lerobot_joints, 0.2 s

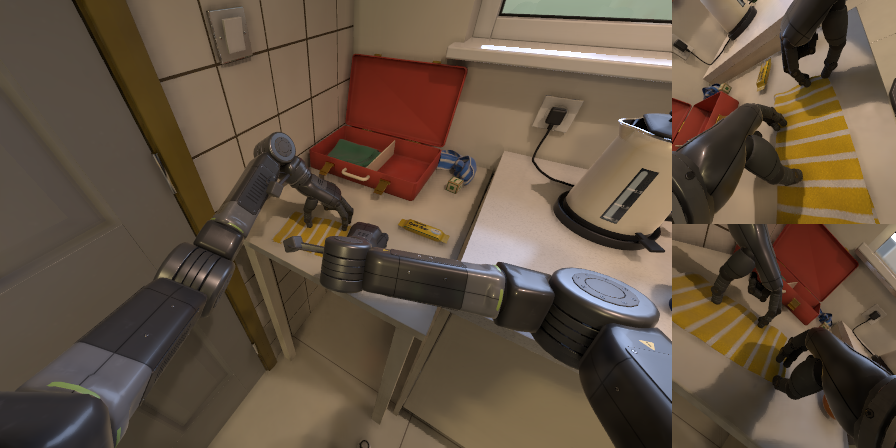R joints 77 5 -89 95 20 -96 93, 525 68 860, 27 -3 -96, 96 -12 27, 20, tips 15 29 124, 23 64 125, 6 64 126, -10 40 66, -21 39 59. L joints 65 15 -22 51 64 -94 -67, 617 170 855, 0 -2 -100, -16 99 -2, 75, tips 15 -2 124, 23 -92 125, 6 -92 125, -9 -40 66, -22 -39 60. Torso joints 243. Base. Head 13 38. Camera 120 21 1336, 71 18 -68, 23 -97 -2
{"right_j1.pos": 77.4, "right_j2.pos": 5.0, "right_j3.pos": -88.8, "right_j4.pos": 94.7, "right_j5.pos": 19.8, "right_j6.pos": -95.6, "right_j7.pos": 93.1, "right_grip.pos": 21, "right_thumb_x.pos": 14.5, "right_thumb_y.pos": 29.4, "right_thumb_z.pos": 124.3, "right_index_x.pos": 23.5, "right_index_y.pos": 64.3, "right_index_z.pos": 125.4, "right_middle_x.pos": 5.9, "right_middle_y.pos": 64.2, "right_middle_z.pos": 125.6, "right_ring_x.pos": -9.6, "right_ring_y.pos": 40.3, "right_ring_z.pos": 65.9, "right_little_x.pos": -20.8, "right_little_y.pos": 39.2, "right_little_z.pos": 59.4, "left_j1.pos": 65.4, "left_j2.pos": 15.5, "left_j3.pos": -22.1, "left_j4.pos": 51.1, "left_j5.pos": 64.3, "left_j6.pos": -93.9, "left_j7.pos": -67.4, "left_grip.pos": 78, "left_thumb_x.pos": 14.7, "left_thumb_y.pos": -1.8, "left_thumb_z.pos": 124.4, "left_index_x.pos": 23.5, "left_index_y.pos": -91.6, "left_index_z.pos": 125.4, "left_middle_x.pos": 6.1, "left_middle_y.pos": -91.6, "left_middle_z.pos": 125.1, "left_ring_x.pos": -9.5, "left_ring_y.pos": -40.4, "left_ring_z.pos": 66.4, "left_little_x.pos": -21.6, "left_little_y.pos": -38.7, "left_little_z.pos": 60.1, "t1.pos": 242.5, "forward.pos": 0.0, "left.pos": 0.0, "turn_left.pos": 0.0, "pan.pos": 13.1, "tilt.pos": 38.0}

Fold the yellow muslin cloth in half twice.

{"right_j1.pos": 77.3, "right_j2.pos": 5.1, "right_j3.pos": -88.9, "right_j4.pos": 94.0, "right_j5.pos": 19.6, "right_j6.pos": -94.9, "right_j7.pos": 92.8, "right_grip.pos": 22, "right_thumb_x.pos": 15.0, "right_thumb_y.pos": 28.6, "right_thumb_z.pos": 125.0, "right_index_x.pos": 23.4, "right_index_y.pos": 64.1, "right_index_z.pos": 125.9, "right_middle_x.pos": 5.9, "right_middle_y.pos": 64.1, "right_middle_z.pos": 125.6, "right_ring_x.pos": -9.7, "right_ring_y.pos": 39.9, "right_ring_z.pos": 65.4, "right_little_x.pos": -21.1, "right_little_y.pos": 39.2, "right_little_z.pos": 59.4, "left_j1.pos": 65.4, "left_j2.pos": 15.4, "left_j3.pos": -22.1, "left_j4.pos": 51.0, "left_j5.pos": 64.3, "left_j6.pos": -93.8, "left_j7.pos": -67.5, "left_grip.pos": 77, "left_thumb_x.pos": 15.1, "left_thumb_y.pos": -1.7, "left_thumb_z.pos": 124.5, "left_index_x.pos": 23.5, "left_index_y.pos": -90.9, "left_index_z.pos": 125.4, "left_middle_x.pos": 6.1, "left_middle_y.pos": -90.8, "left_middle_z.pos": 125.1, "left_ring_x.pos": -9.5, "left_ring_y.pos": -40.4, "left_ring_z.pos": 66.5, "left_little_x.pos": -21.5, "left_little_y.pos": -38.7, "left_little_z.pos": 60.1, "t1.pos": 242.3, "forward.pos": 0.0, "left.pos": 0.0, "turn_left.pos": 0.0, "pan.pos": 13.0, "tilt.pos": 38.2}
